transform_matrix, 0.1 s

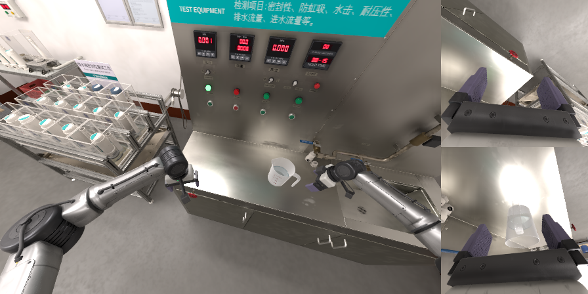R 461 -524 973, 24 19 -95, -62 79 0, 94. L 513 82 1072, 0 0 -100, 0 100 0, 94. Base. Head -11 52. Camera 234 -14 1635, 61 -12 -78, -19 -98 0
right matrix: -0.747 -0.619 0.243 0.461 -0.588 0.786 0.193 -0.524 -0.310 0.001 -0.951 0.973; gripper: 0.094
left matrix: -1.000 0.000 0.000 0.513 0.000 1.000 0.000 0.082 0.000 0.000 -1.000 1.072; gripper: 0.094
base: 0.000 0.000 0.000
head: -0.190 0.900

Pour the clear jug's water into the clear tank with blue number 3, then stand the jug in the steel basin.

right matrix: -0.749 -0.618 0.239 0.464 -0.589 0.786 0.189 -0.522 -0.305 0.001 -0.952 0.969
